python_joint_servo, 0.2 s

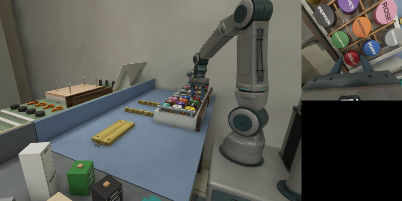R joints 25 4 -27 121 2 56 -117, 294 -288 101, -1 0 -100, 90 -43 -1, 53. Torso joints 366. Base. Camera 181 673 363, 38 -87 -30, -91 -41 2
arm.servo_j([0.438, 0.075, -0.468, 2.110, 0.037, 0.973, -2.049])
arm.gripper.move(0.053)
torso.move(0.366)
base.move(0.000, 0.000, 0.000)

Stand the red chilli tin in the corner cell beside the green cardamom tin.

arm.servo_j([0.426, 0.020, -0.461, 2.029, 0.006, 1.103, -2.013])
arm.gripper.move(0.069)
